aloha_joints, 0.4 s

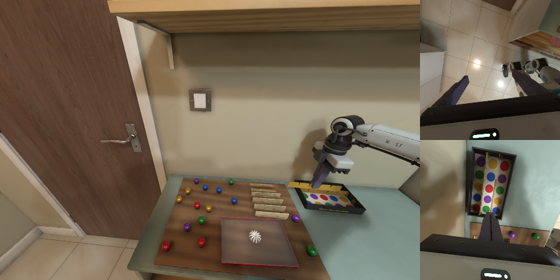R joints 101 89 -102 89 -89 88 -63, 376 -572 93, 1 1 -100, -89 46 0, 1. L joints 121 97 -97 131 -77 110 -143, 271 400 196, 0 0 -100, 0 -100 0, 128. Torso joints 336. Base. Head -21 30. Camera 154 -32 530, 81 -31 -50, -36 -93 0
[2.109, 1.701, -1.695, 2.293, -1.341, 1.919, -2.503, 1.00, 1.757, 1.555, -1.788, 1.546, -1.561, 1.533, -1.103, 0.01, 0.336, 0.000, 0.000, 0.000, -0.367, 0.523]

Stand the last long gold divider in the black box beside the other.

[2.109, 1.701, -1.695, 2.293, -1.342, 1.919, -2.503, 1.00, 1.711, 1.633, -1.783, 1.426, -1.569, 1.502, -1.291, 0.00, 0.336, 0.000, 0.000, 0.000, -0.365, 0.523]
